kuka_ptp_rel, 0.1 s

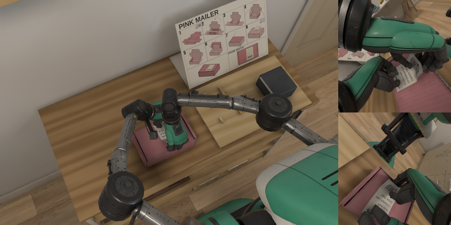R joints 92 -10 -86 50 103 -98 -128, 472 132 893, 25 15 -96, -96 -10 -27, 9, tips 16 35 124, 21 60 125, 4 58 126, -13 55 121, -28 66 109. L joints -62 142 49 82 -29 49 103, 545 138 885, 1 1 -100, -4 100 1, 12, tips 15 -33 124, 21 -60 125, 4 -60 125, -13 -61 121, -27 -63 109. Torso joints 228. Base. Camera 90 361 2004, 39 -21 -90, -45 -89 1

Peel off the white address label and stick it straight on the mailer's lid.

R: PTP_REL {A1 -0.07, A2 -2.06, A3 -0.35, A4 -4.50, A5 1.44, A6 -1.99, A7 -2.70}
R: GRIP(22.2)
R: SET_thumb({thumb_x 0.8, thumb_y 1.0, thumb_z 1.3})
R: SET_middle({middle_x 0.0, middle_y 2.7, middle_z 0.1})
R: SET_ring({ring_x 0.0, ring_y 4.3, ring_z -0.1})
R: SET_little({little_x 0.9, little_y -2.9, little_z 0.1})
L: PTP_REL {A1 0.06, A2 -0.08, A3 -0.02, A4 0.11, A5 -0.03, A6 -0.03, A7 0.01}
L: GRIP(12.7)
